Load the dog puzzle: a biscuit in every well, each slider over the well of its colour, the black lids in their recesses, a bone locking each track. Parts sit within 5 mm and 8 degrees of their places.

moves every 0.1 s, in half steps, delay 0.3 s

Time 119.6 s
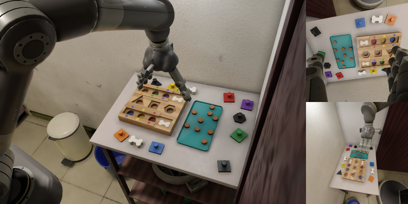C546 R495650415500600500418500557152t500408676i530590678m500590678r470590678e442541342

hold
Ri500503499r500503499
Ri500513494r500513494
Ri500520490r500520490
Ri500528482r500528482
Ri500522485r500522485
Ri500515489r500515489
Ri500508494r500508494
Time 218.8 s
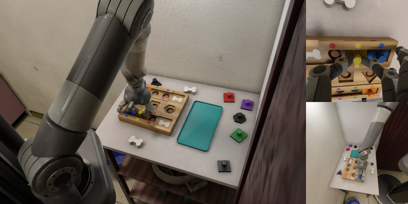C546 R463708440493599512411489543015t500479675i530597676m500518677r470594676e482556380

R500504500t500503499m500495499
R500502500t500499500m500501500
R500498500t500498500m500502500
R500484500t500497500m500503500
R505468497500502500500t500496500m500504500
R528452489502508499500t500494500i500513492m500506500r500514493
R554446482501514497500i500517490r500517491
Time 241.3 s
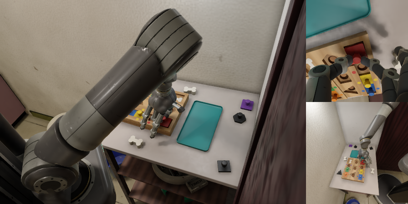C546 R489706427491599509428500431015t500479675i530595676m500518677r470595676e503564355

R485502506
R480500509
R485500506
hold
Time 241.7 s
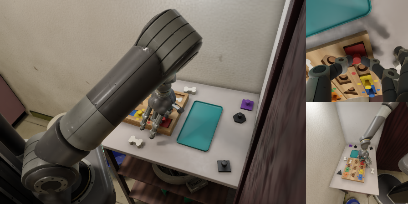C546 R488707428491599510428500431015t500479675i530595676m500518677r470595676e503564356

hold
R490502503501500502500
R478502510
R464500517
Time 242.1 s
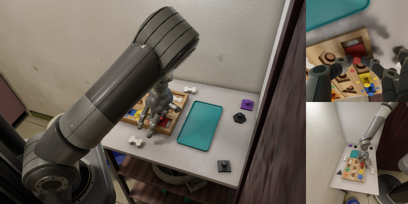C546 R486707429491599509428500431015t500479675i530595676m500518677r470595676e502564358

R455500522
R462502518
R474500512501500502500
hold
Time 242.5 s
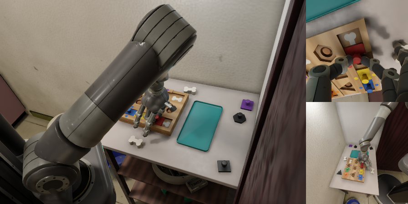C546 R478707433490599510428500431015t500479675i530595676m500518677r470595676e500564362

R498502501
hold
hold
Rt500506498m500490497
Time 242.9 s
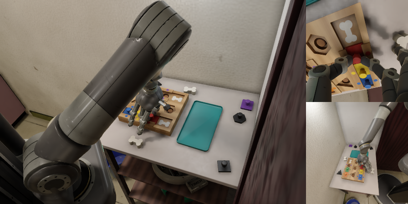C546 R475707434489599510428499431017t500478675i530595676m500519677r470595676e499564364

R500502500t500499500m500499500
Rt500498500m500501500
R500496500t500497500m500503500
R503484501500502500500t500497500m500504500
R509470500500506500500t500495500i500508496m500506500r500509496
R526456502500514500500i500517491m500506500r500519490
R546452505501526502500t500496501i500517491r500520488
R558468507501532502500i500516490r500516489
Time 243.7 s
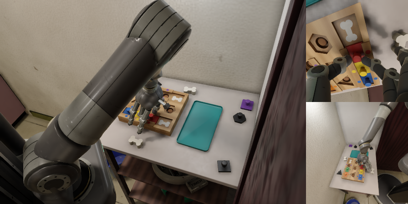C546 R476703434490599510426499432024t500475675i530596676m500522677r470596676e499562362

R561486508503534501500i500514489m500501501r500512491
R561498508503536501500i500511491r500510492
R556504506503532501500i500508493
R541512505502524499500
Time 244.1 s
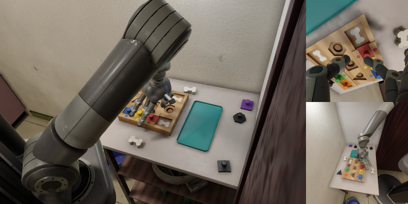C546 R488696435491599514413499451032t500471676i530616664m500527678r470618663e499558356

R524516503500514500500r500503497
R510512501i500501499
hold
hold
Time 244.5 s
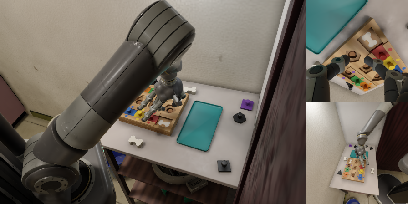C546 R498699437493599516405499469033t500471676i530624657m500527678r470622659e500560355

hold
Rt500499500m500501500
Rt500490503i500496504m500509502r500499501
Rt500470507i500485512m500529505r500488509
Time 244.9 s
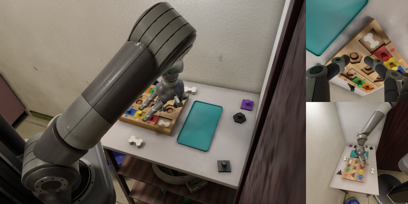C546 R498699436494599516405499469033t500471676i530624657m500527678r470622659e500561356

Rt500450504i500474518m500550503r500476516
Rt500445497i500472517m500552498r500476515
Rt500462494i500478511m500534495r500480510
Rt500479494m500519495r500488505
Rt500489496i500495502
